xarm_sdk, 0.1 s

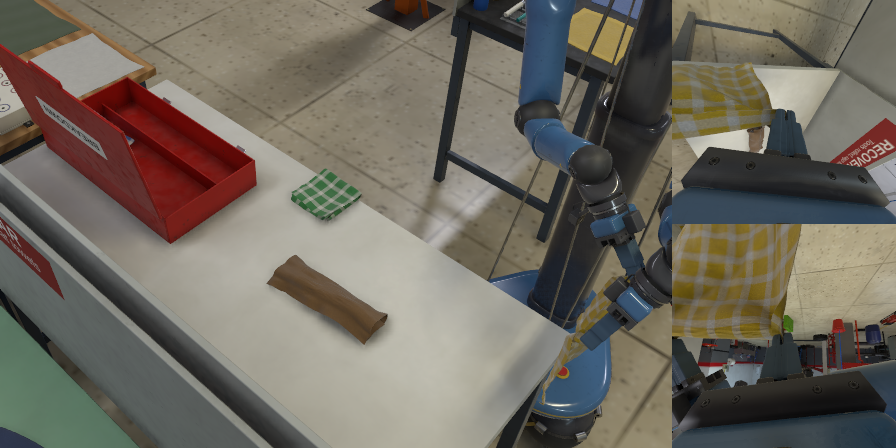R 418 254 287, 18 74 -64, -98 8 -19, 3. L 620 266 291, 48 -27 -83, 87 7 48, 2. Base. Camera 1457 400 1305, -52 -46 -72, -68 74 3
right.set_servo_cartesian([418.1, 254.0, 287.3, -163.9, 47.9, -82.4])
right.set_gripper_position(25)
left.set_servo_cartesian([619.7, 266.2, 290.9, 150.1, 15.8, 85.9])
left.set_gripper_position(17)
base.move(0.0, 0.0, 0.0)

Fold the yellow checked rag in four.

right.set_servo_cartesian([418.1, 274.9, 286.2, -164.4, 49.0, -82.6])
right.set_gripper_position(48)
left.set_servo_cartesian([620.1, 287.4, 289.9, 150.5, 16.1, 86.1])
left.set_gripper_position(9)
